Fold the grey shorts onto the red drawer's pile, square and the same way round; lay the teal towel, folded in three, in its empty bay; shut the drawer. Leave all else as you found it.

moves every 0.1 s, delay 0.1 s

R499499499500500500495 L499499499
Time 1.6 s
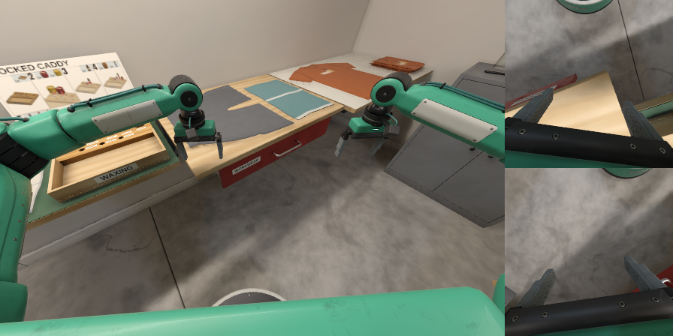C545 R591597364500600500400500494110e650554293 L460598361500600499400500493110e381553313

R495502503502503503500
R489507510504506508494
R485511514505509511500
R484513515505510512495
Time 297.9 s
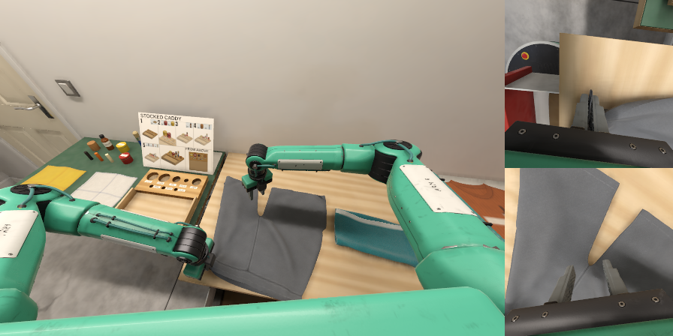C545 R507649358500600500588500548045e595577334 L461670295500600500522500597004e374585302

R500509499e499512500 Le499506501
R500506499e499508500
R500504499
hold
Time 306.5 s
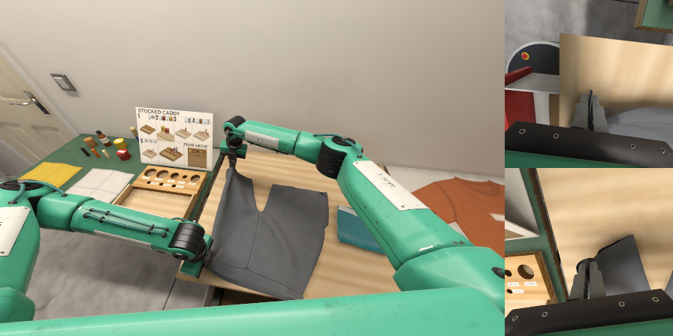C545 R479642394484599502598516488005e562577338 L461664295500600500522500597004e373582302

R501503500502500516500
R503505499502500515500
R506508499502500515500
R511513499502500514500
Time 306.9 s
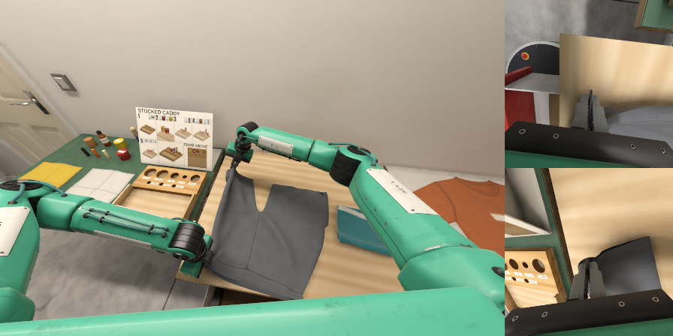C545 R480644394463593505592538488005e573584336 L461664295500600500522500597004e373582302

R515517499502500513500
R517518499501500509500
R518517498
R518515497
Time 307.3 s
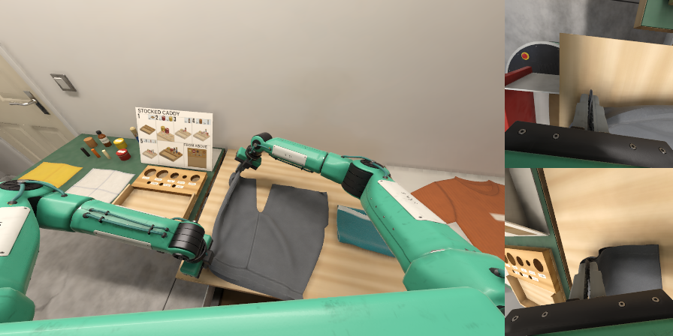C545 R485651394449586506585551489005e584593332 L461664295500600500522500597004e373582302

R518514497500500498500
R518514497499500493500
R515512497498500488500
R512510498498499486500
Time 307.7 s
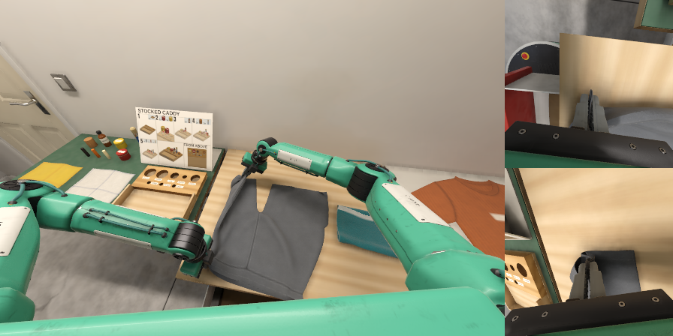C545 R493658394454589506588546489005e588595330 L461664295500600500522500597004e373582302

R510508498499500486500
R507504499499500490500
hold
hold
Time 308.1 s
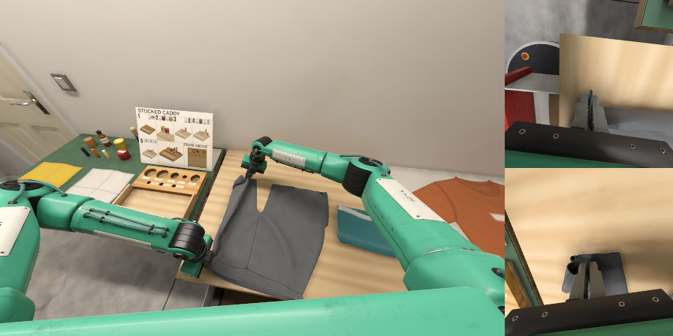C545 R496661393469595503594531488005e584592333 L461664295500600500522500597004e373582302

hold
hold
hold
R503500498500500496510
R505501498500500492519
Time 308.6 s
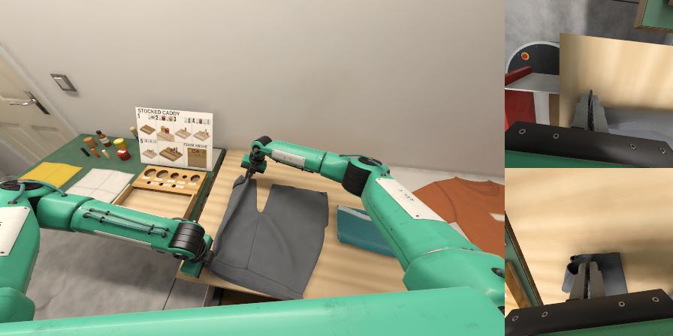C545 R496661393470595503595530488005e583591333 L461664295500600500522500597004e373582302

R506500498499500491500
R506499498499500491506
R506495498499500490500
R506490499499500490505
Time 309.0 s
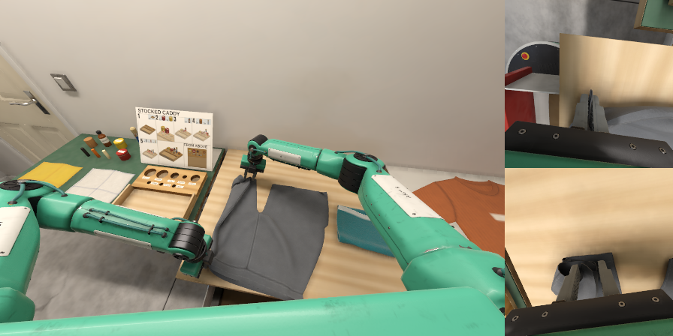C545 R499661393483598502598518488030e580589334 L461664295500600500522500597004e373582302

R504482500499500491500
R502476500499500492505
R500476501499500493500
R498479502499500494500
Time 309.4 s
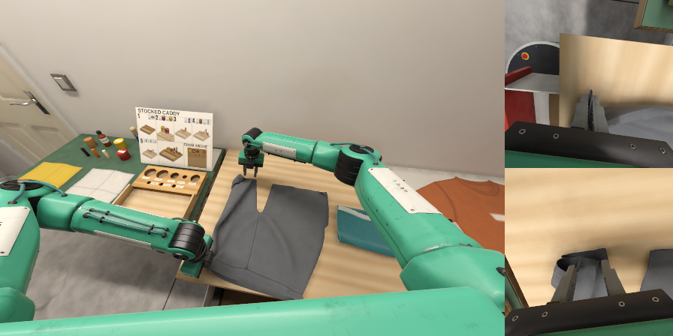C545 R500654393495600501599505488040e576583336 L461664295500600500522500597004e373582302

R493483502499500496500
R487486504500500498504
R480490505
R478492506
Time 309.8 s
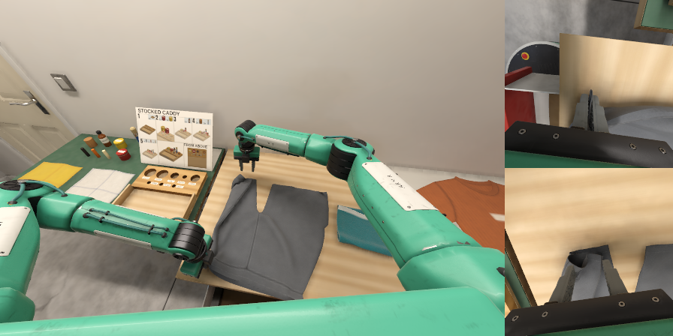C545 R496647395500600500599500488044e569579338 L461664295500600500522500597004e373582302

R485495503
hold
hold
hold
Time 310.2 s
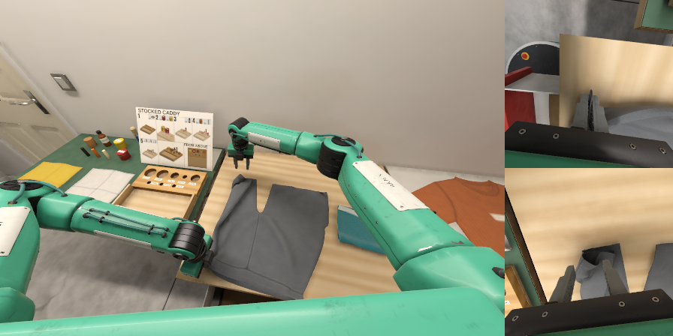C545 R490646396500600500599500488044e562577338 L461664295500600500522500597004e374582302

hold
R500501497500506500500
R499504495500512500497
R499508494500515500500
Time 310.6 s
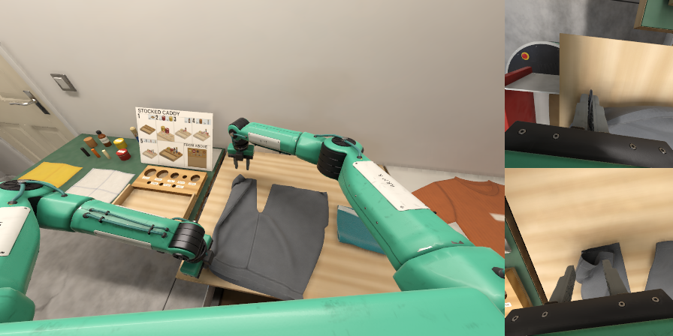C545 R490647396500600500598500482044e562578338 L461664295500600500522500597004e373582302

R499510493500515500500
R499513494500515500500
R500516495500514500500
R500521495500512501500
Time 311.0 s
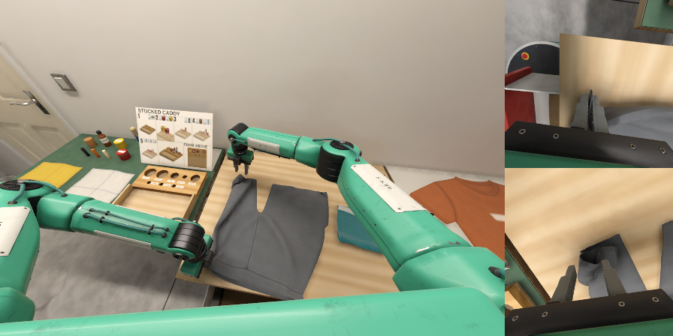C545 R490652394501600500592499461041e562580338 L461664295500600500522500597004e373582302

R500524496501509501500
R500521497
R501513499500501500500
R501507499500500500497
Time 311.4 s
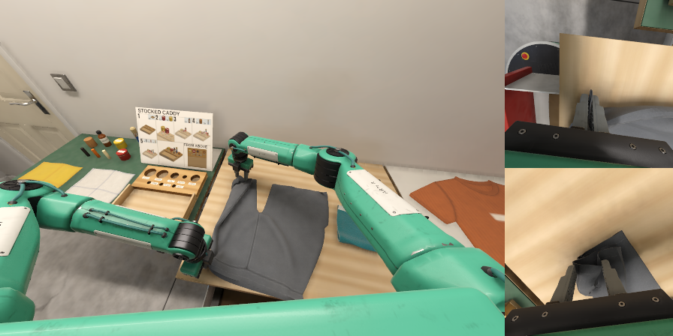C545 R489661393500600500588500452041e561586336 L461664295500600500522500597004e373582302

R501503499500500500496
hold
R501499499500500500497
R502499498
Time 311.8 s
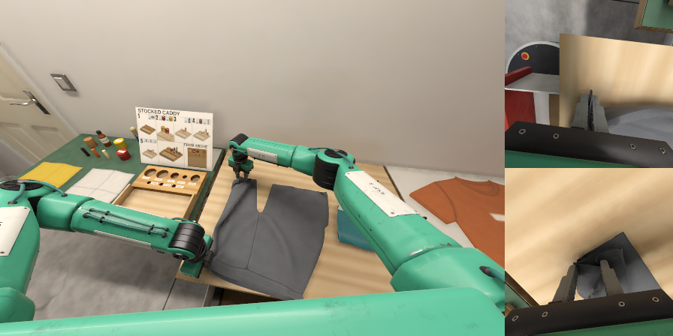C545 R489662393500600500587500451034e560587336 L461664295500600500522500597004e373582302

R503499497500500500493
R505499497
R505499497500500500494
R505499497
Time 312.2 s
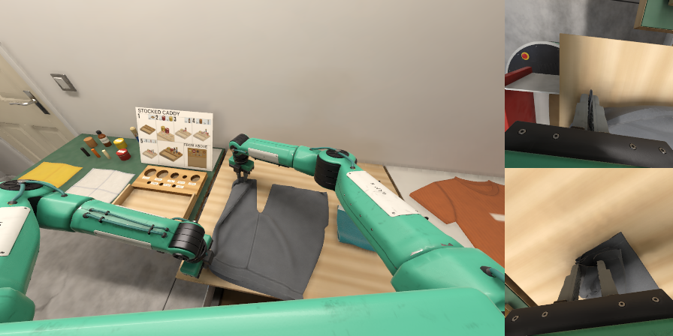C545 R490663392500600500587500452021e562587336 L461664295500600500522500597004e373582302

R504499497500500500493
R504499497
R504499497500500500495
R505499497
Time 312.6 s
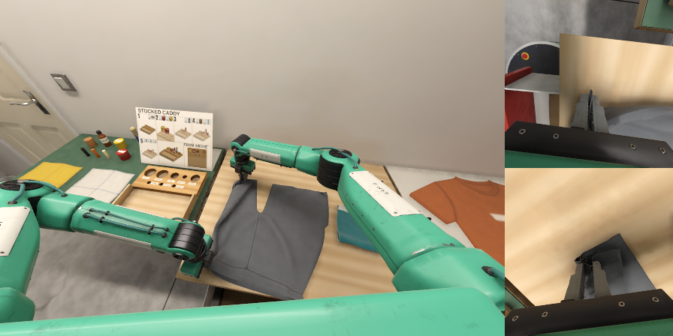C545 R492662391500600500587500451008e564587336 L461664295500600500522500597004e373582302

R506499497500500500497
hold
R502499498500500500497
hold
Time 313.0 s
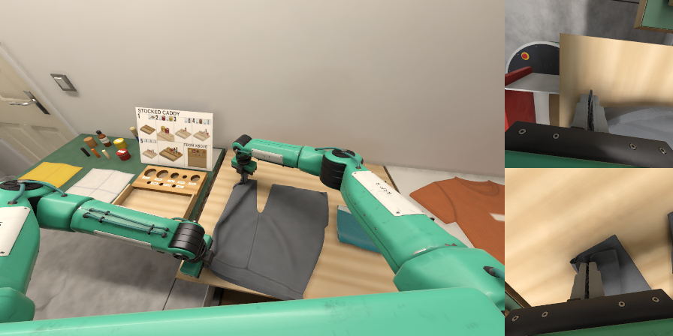C545 R493662391500600500587500451003e566587336 L461664295500600500522500597004e373582302

hold
R501499499501500500504
hold
hold
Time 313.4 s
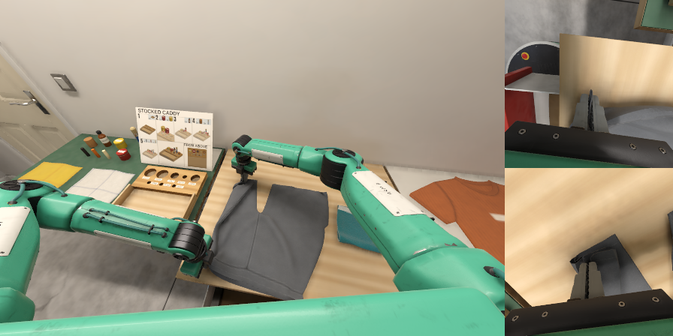C545 R493662391500600500587500452003e566587336 L461664295500600500522500597004e373582302

hold
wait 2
R496489501500497500500
R492480504500494500500
R489475505500492500500
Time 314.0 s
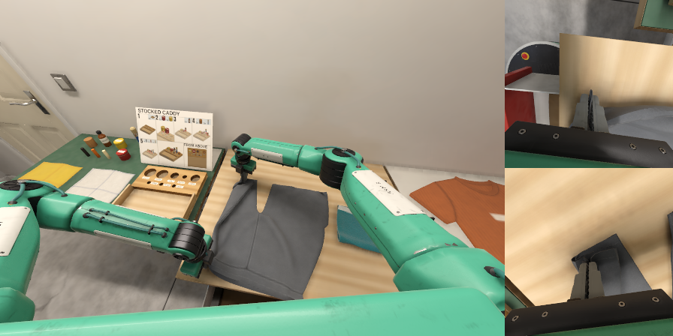C545 R492660391500600500589500454003e565586336 L461664295500600500522500597004e373582302

R489476505500491500500
R488476505500491500500
R488477505500491500500
R488477505500490501500
